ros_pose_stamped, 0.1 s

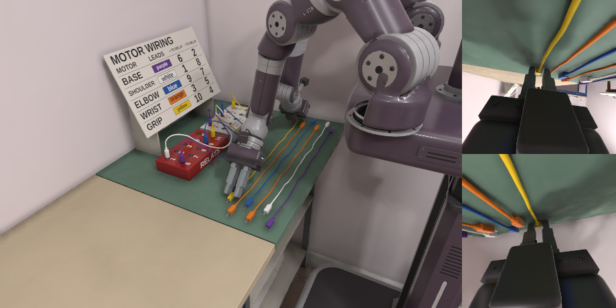R 383 -281 19, 2 -71 -70, 100 0 2, 17. L 380 226 18, 0 71 -71, -100 -1 -1, 18. Base. Camera 17 814 565, 45 -72 -53, -86 -51 -4
right_pose: {position: {x: 0.3832, y: -0.2815, z: 0.0186}, orientation: {x: 0.654, y: 0.649, z: -0.266, w: 0.281}}
right_gripper: {position: 0.0173}
left_pose: {position: {x: 0.3801, y: 0.2262, z: 0.0184}, orientation: {x: -0.656, y: 0.650, z: 0.270, w: 0.273}}
left_gripper: {position: 0.0178}
base: {forward: 0.0000, left: 0.0000, turn_left: 0.000}

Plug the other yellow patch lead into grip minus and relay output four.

right_pose: {position: {x: 0.3825, y: -0.2810, z: 0.0169}, orientation: {x: 0.654, y: 0.649, z: -0.267, w: 0.281}}
right_gripper: {position: 0.0002}
left_pose: {position: {x: 0.3805, y: 0.2262, z: 0.0176}, orientation: {x: -0.657, y: 0.651, z: 0.267, w: 0.271}}
left_gripper: {position: 0.0000}
base: {forward: 0.0001, left: 0.0000, turn_left: 0.000}
